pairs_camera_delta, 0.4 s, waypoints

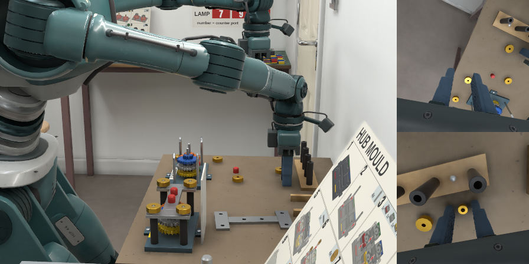R 201 105 1308, 1 96 28, -8 28 -96, 28. L 146 -122 1452, 1 96 28, 9 28 -96, 28. Base. Camera 485, -1 -96 -28

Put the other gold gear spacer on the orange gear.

R: position x=+0 y=+0 z=+0 rotation rx=+0.0 ry=+0.0 rz=-0.1 grip=-26 | L: position x=+0 y=+0 z=+0 | base forward=+0 left=+0 turn_left=+0.0
